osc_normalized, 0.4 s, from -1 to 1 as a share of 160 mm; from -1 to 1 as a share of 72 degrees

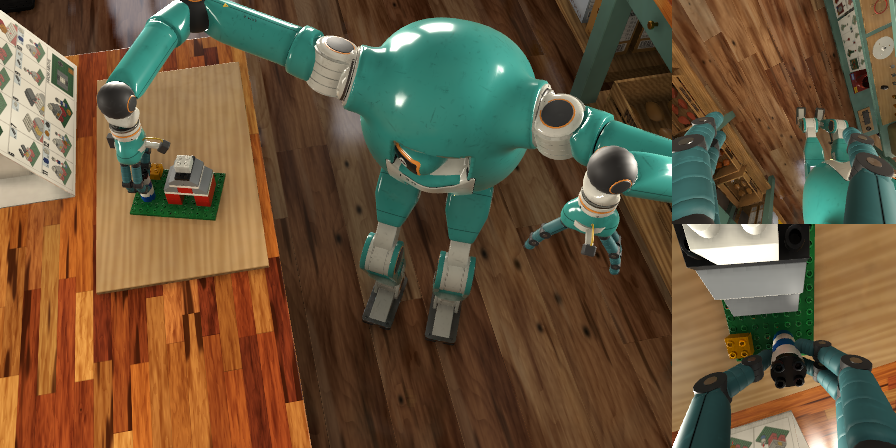R 332 -591 877, 5 1 -100, 98 17 5, 22, tips 0 -19 144, 12 20 146, -12 20 146. L 370 297 1032, 1 0 -100, 0 -100 0, 126, tips 0 75 145, 12 -74 147, -12 -74 147. Base. Camera 1152 112 2158, -53 -17 -83, -29 96 -1

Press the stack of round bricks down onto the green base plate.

[-0.001, -0.001, 0.023, 0.000, 0.000, 0.000, 0.89, 0.000, 0.000, 0.000, 0.000, 0.000, 0.000, 0.000, 0.000, 0.000, 0.000, 0.000, 0.000, 0.000, 0.000, 0.000, -1.00, 0.000, 0.000, 0.000, 0.000, 0.000, 0.000, 0.000, 0.000, 0.000, 0.000, 0.000, 0.000]
